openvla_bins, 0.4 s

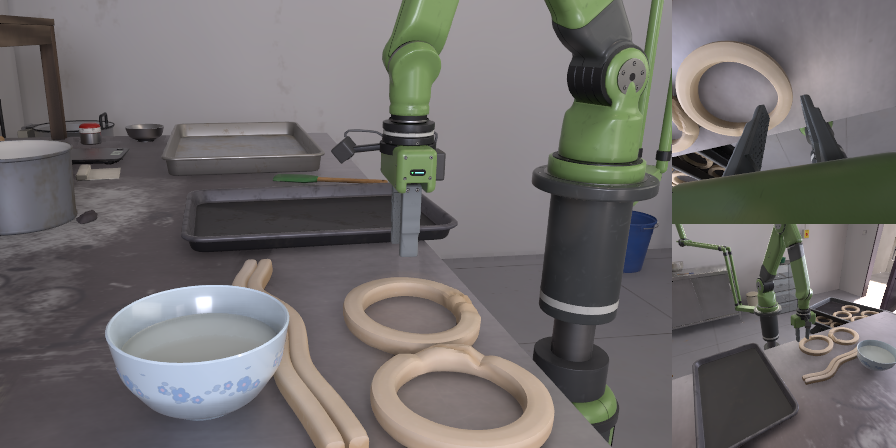R 88 32 810, -1 96 29, -11 -29 95, 42. Camera 1131, 1 -96 -29

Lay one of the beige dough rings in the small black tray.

128 128 127 128 128 128 102
